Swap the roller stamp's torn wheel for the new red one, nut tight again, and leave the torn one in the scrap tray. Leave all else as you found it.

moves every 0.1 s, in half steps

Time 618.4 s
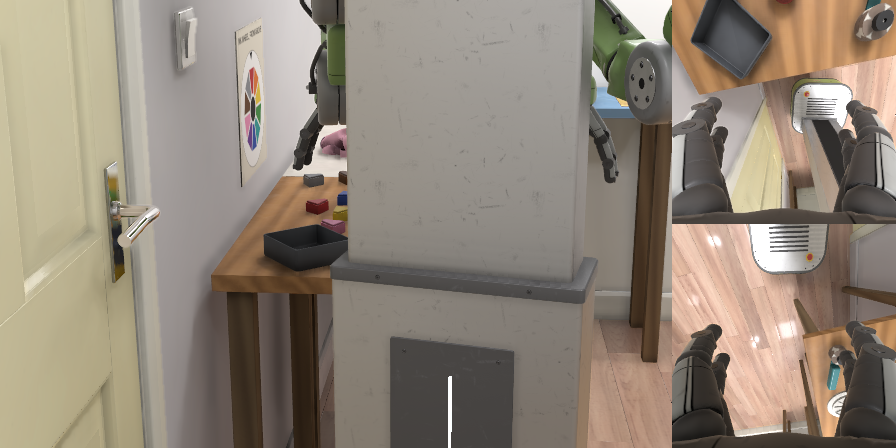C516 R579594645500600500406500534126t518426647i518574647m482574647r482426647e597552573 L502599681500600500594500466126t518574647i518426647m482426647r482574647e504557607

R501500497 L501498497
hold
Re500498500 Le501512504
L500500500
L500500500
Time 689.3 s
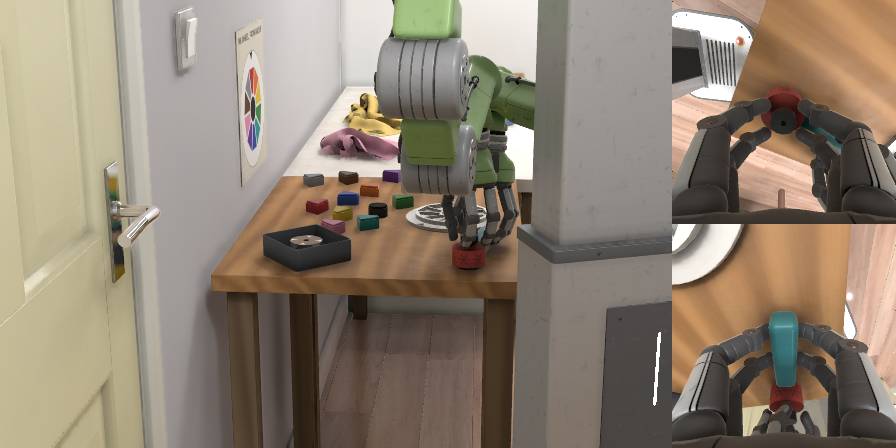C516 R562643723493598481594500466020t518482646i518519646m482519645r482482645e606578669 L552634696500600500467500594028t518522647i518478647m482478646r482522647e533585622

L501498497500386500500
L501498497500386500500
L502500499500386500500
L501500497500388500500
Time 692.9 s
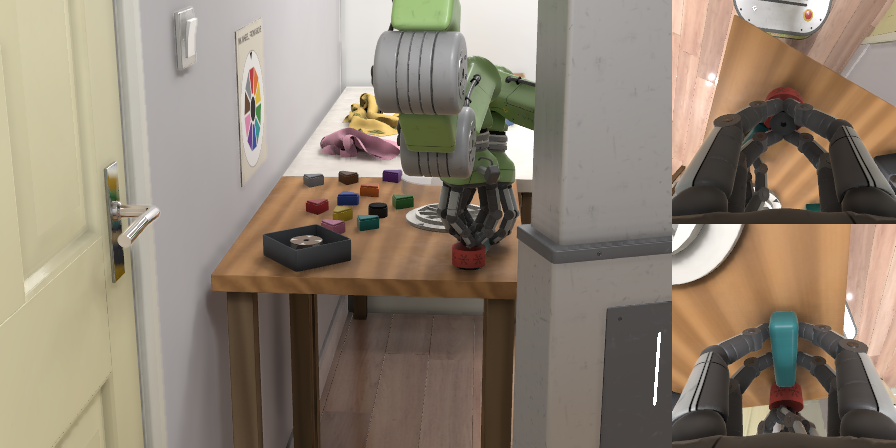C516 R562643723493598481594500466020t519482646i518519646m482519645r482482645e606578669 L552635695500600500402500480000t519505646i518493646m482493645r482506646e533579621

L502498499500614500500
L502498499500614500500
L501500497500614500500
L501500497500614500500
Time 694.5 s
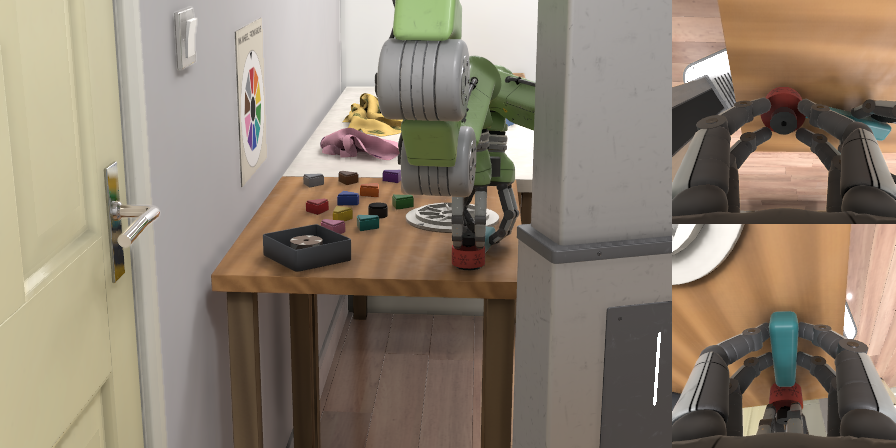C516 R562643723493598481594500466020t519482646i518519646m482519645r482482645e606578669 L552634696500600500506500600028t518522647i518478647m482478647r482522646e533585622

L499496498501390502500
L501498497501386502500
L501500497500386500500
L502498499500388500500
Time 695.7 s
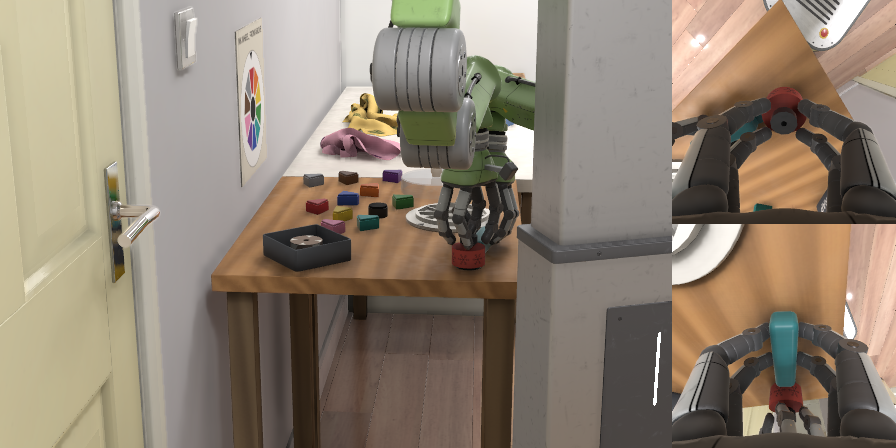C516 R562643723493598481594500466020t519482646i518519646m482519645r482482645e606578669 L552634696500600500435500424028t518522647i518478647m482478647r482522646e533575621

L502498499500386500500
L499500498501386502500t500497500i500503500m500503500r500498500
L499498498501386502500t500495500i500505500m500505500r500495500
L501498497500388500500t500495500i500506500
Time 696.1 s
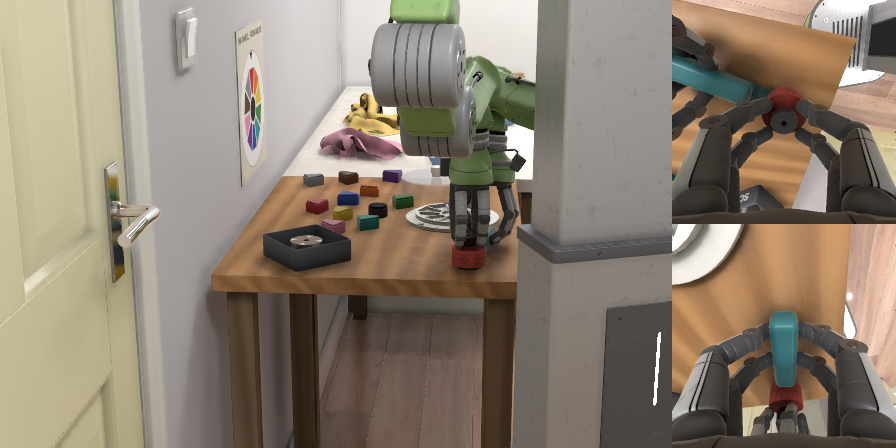C516 R562643723493598481594500466020t519482646i518519646m482519645r482482645e606578669 L552634696499600500513500401023t518519647i518481647m482481647r482520646e533571621

L502498499502388499500t500495500i500506500m500505500r500495500
L502500499502386499500t500495500i500506500m500505500r500495500
L501500497500390500500t500495500i500506500m500505500r500495500
L501498497500408500500t500495500i500506500m500505500r500495500
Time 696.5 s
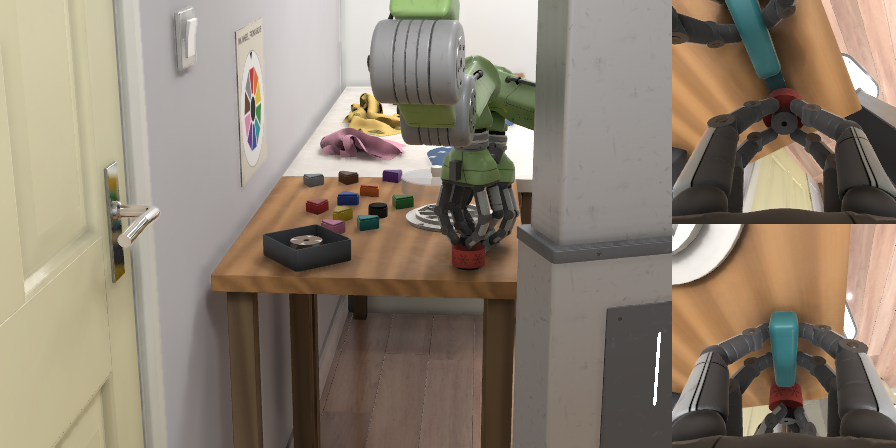C516 R562643723493598481594500466020t519482646i518519646m482519645r482482645e606578669 L552634696500600500581500442009t518513647i518488647m482486647r482514647e533567621

Ri501454471r501546467 L501498497500480500500t500495500i500506500m500505500r500495500
Ri501454471r501546467 L502498499500558500500t501500500i500506500m500505500r500495500
Ri501454471r501546467 L502500499500600500500t500501500i500501499m500500499r500495500
Rt499533482m501453466 L501500497500612500500t500496498i500506497m500504498r500496498
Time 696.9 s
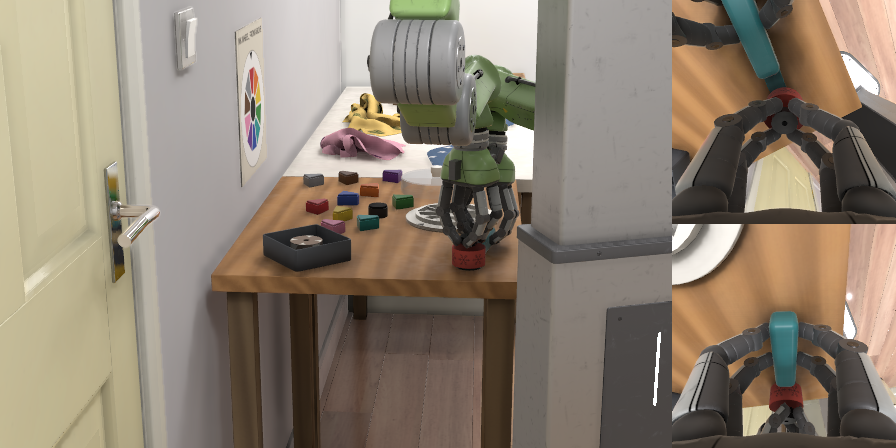C516 R562643723493598481594500466020t519482646i518519646m482519645r482482645e606579669 L552634696500600500567500425005t519512647i518491648m482490647r482511647e533568621

L501500497500614500500t500492497i500510495m500509496r500492496
L499498498500614500500t500489496i500516493m500514494r500488494
L502498499500614500500m500514494r500487494
L501500497500614500500
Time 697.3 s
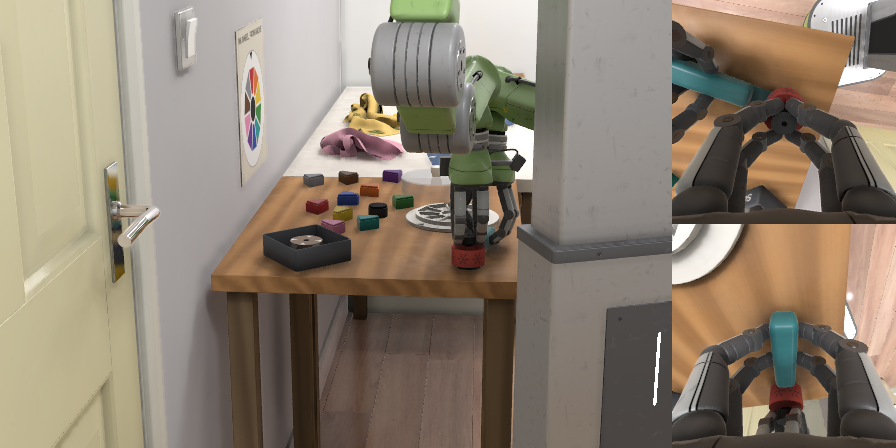C516 R562643723493598481594500466020t518482646i518519646m482519645r482482645e606578669 L552634696500600500489500401000t519508646i518492647m482492646r482509646e533571621

L501500497500614500500r500489495
L499498498500614500500
L501498497500614500500
L501498497500614500500
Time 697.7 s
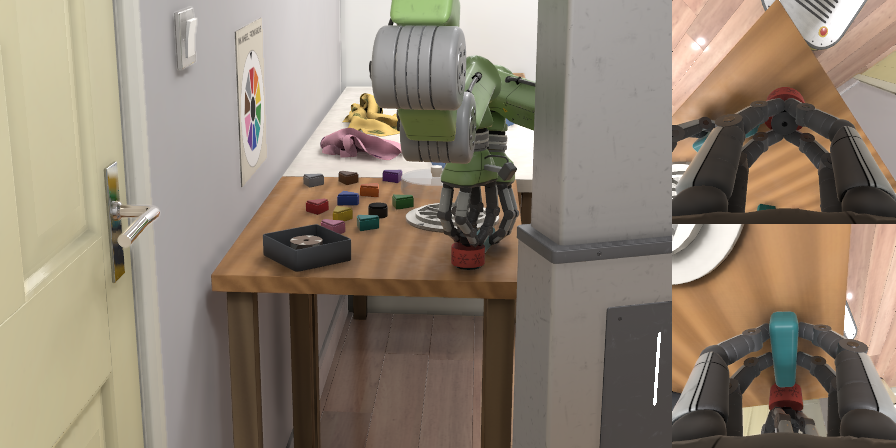C516 R562643723493598480594500465020t518482646i518519646m482519645r482482645e606578669 L552634696500600500419500442000t519507646i518494646m482493645r482508646e533574621

L501498497500612500500
L499498498500612500500
L499500498500614500500
L502498499500614500500
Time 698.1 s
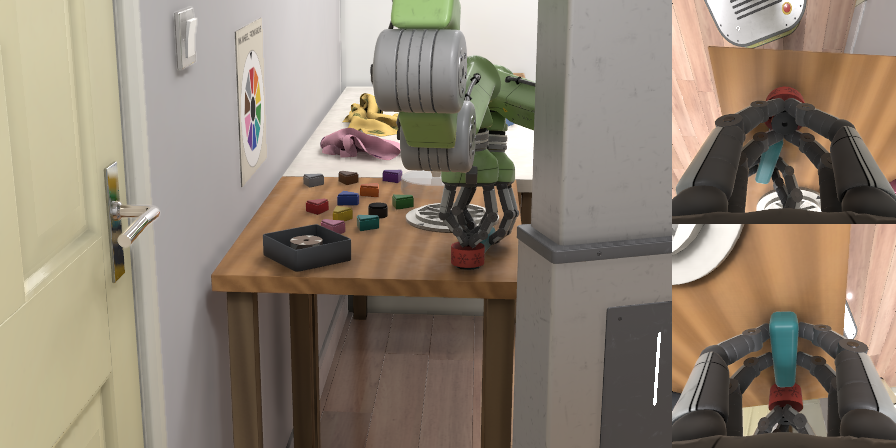C516 R562643723493598480594500465020t518482646i518519646m482519645r482482645e606578669 L552634696500600500402500521000t519507646i518494646m482493645r482508646e533577621

L502498499500614500500
L501498497500614500500
L501498497502612499500
L500498500502612499500i500512494m500510495
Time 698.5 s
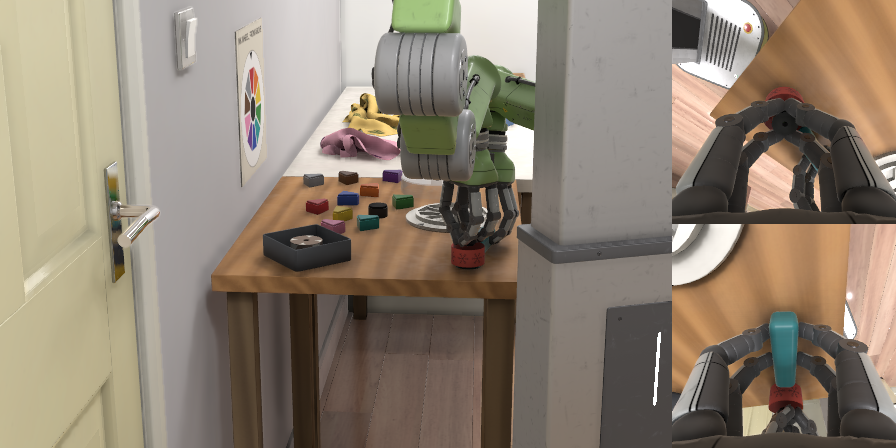C516 R562643723493598480594500465020t518482646i518519646m482519645r482482645e606578669 L552634695500600500450500587000t519507646i518494646m482493645r482508646e533580621

L500498500500614500500t499498498i500506496m500504497r500495497
L502498499501606502500t499508500i500494499m500493500r500506500
L502500499501568502500t499514501i500486500m500486501r500513501
L501500497500526500500t500515502i500484502m500486502r500514502
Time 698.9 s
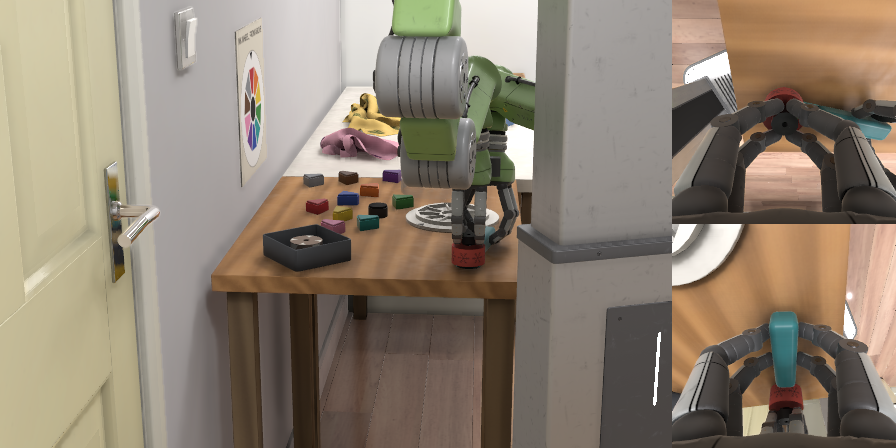C516 R562643723493598480594500465020t518482646i518519646m482519645r482482645e606578669 L552634696500600500518500598008t518513645i518489645m482488645r482512645e533583622

Lt500511502i500487502m500487502r500511502
Lt500503501i500495501m500495501r500504501
L502498499500492500500t500499500i500499500m500499500r500501500
L502498499500454500500m500501500
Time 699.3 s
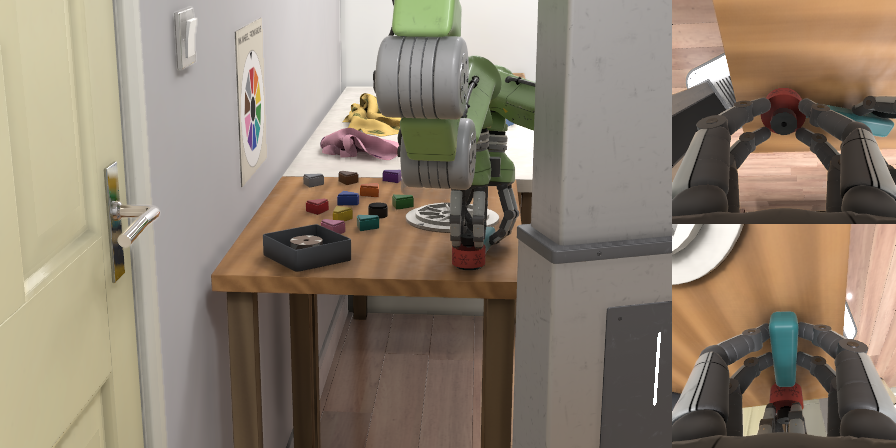C516 R562643723493598480594500466020t518482646i518519646m482519645r482482645e606579669 L552634696500600500519500598029t518523647i518478647m482477647r482522647e533583622

L502498499500412500500
L501500497500390500500m500501500
L501500497501386502500
L501498497501386502500
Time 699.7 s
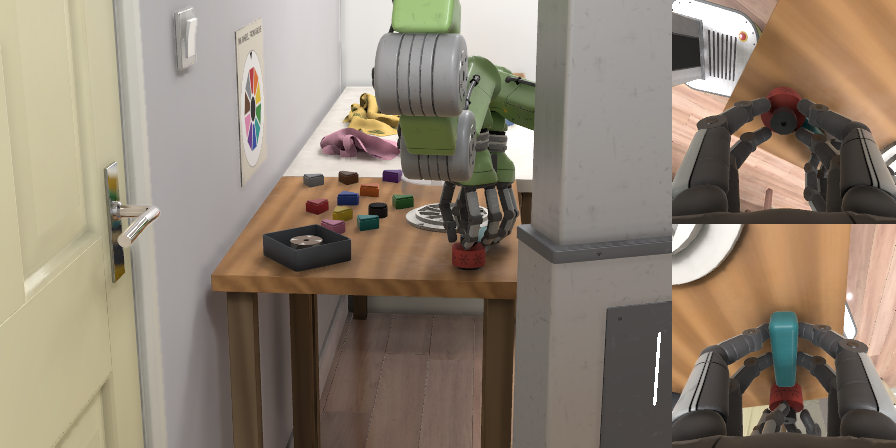C516 R562643723493598481594500466020t518482646i518519646m482519645r482482645e606579669 L552634696500600500457500590027t518521647i518478647m482478647r482522647e533580621

L501498497500386500500
L501500497502386499500
L500498500500388500500
L500498500500388500500
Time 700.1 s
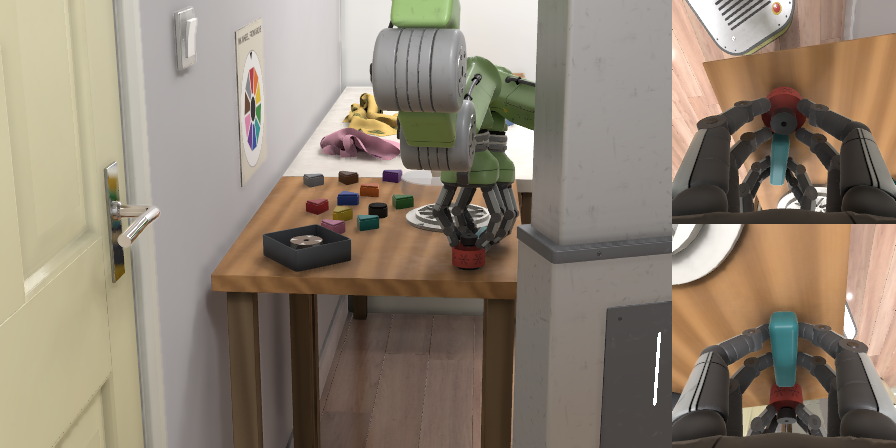C516 R562643723493598481594500466020t518482646i518519646m482519645r482482645e606578669 L552634695500600500404500528027t518521647i518478647m482478647r482522647e533576621

L502498499500386500500
L501500497500386500500
L501498497500386500500
L501498497501388502500e500492500
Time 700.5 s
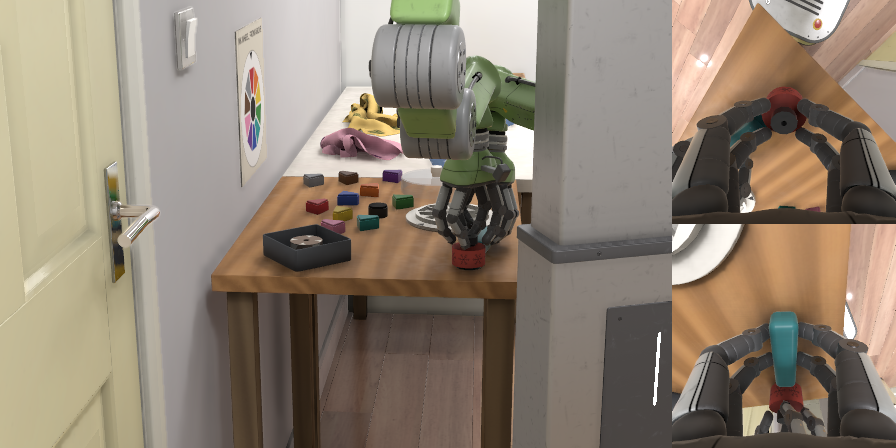C516 R562643723493598481594500466020t518482646i518519646m482519645r482482645e606578669 L552634696500600500421500439027t518521647i518478647m482478647r482522647e533572621

L501498497501388502500
L500498500500386500500
L500498500502386499500
L501500497500388500500
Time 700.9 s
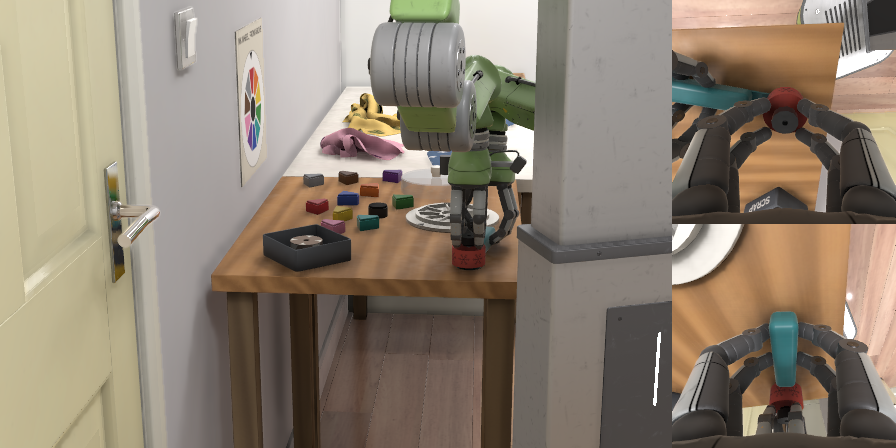C516 R562643723493598481594500466020t518482646i518519646m482519645r482482645e606579669 L552634696500600500492500400027t518521647i518478647m482478647r482522647e533569621

L501500497500388500500t500496500i500503500m500503500r500497500
L501498497500386500500t500494500i500506500m500505500r500494500
L501498497500386500500t500494500m500505500
L502498499501386502500t500494500i500506500m500505500r500494500
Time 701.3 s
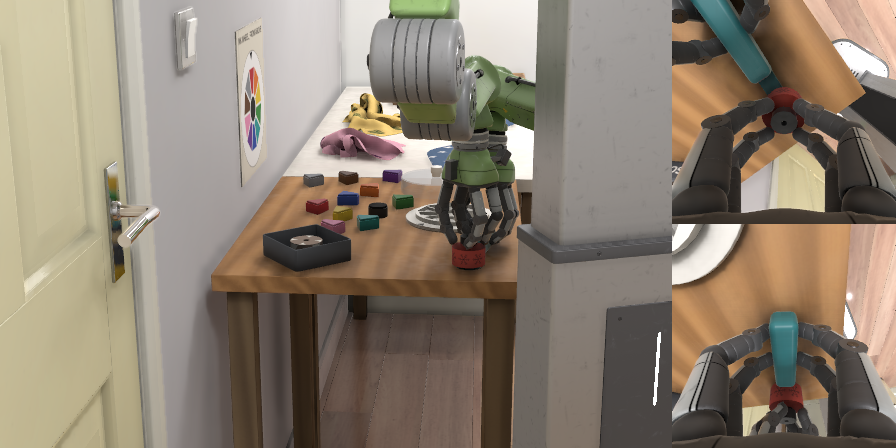C516 R562643723493598481594500466020t518482646i518519646m482519645r482482645e606579669 L552634695500600499568499427017t518516647i518482647m482482647r482517647e533565621

L502500499501394502500t500494500i500506500m500505500r500494500
L501500497500430500500t500494500i500506500m500505500r500494500
L501498497500470500500t500494500i500506500m500505500r500494500
L501498497500496500500t500499500i500506500m500506500r500494500
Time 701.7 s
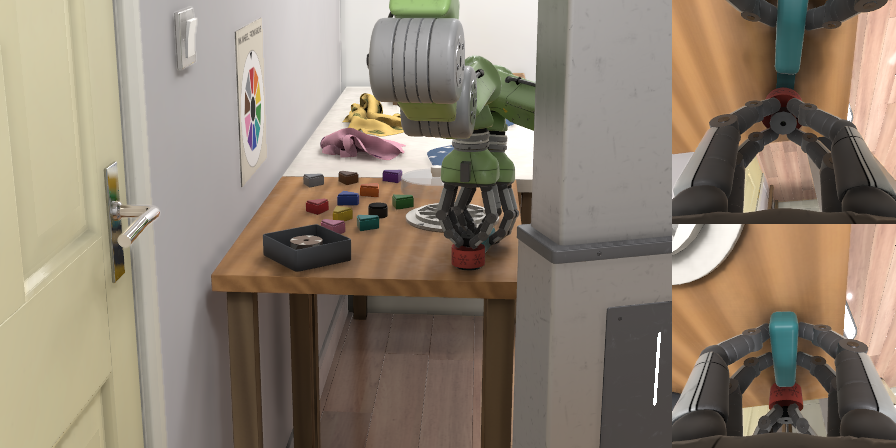C516 R562643723493598481594500466020t518482646i518519646m482519645r482482645e606579669 L552634696500600500596500472005t518510648i518489647m482487647r482511647e533565621

L501498497500512500500t500500499i500506499m500501499r500494499
L499500498502550499500t500495498i500505498m500504498r500496498
L500500500502590499500t500490496i500508496m500508496r500492496
L502500499500610500500t500488495i500513493m500514494r500487493
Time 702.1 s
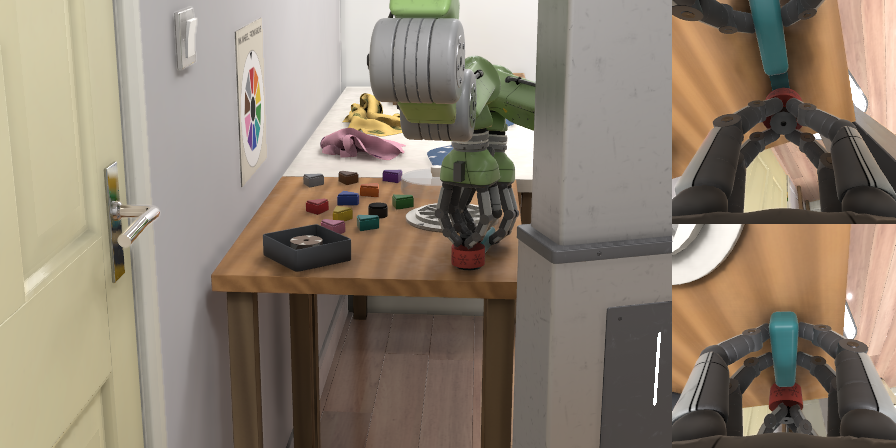C516 R562643723493598481594500466020t518482646i518519646m482519645r482482645e606579669 L552634696500600500586500449003t519509647i518491647m482488647r482509647e533566621

L502498499501614502500t500489495i500514493m500514494r500486493
L501498497500614500500r500487494
L501498497500614500500
L502498499500614500500
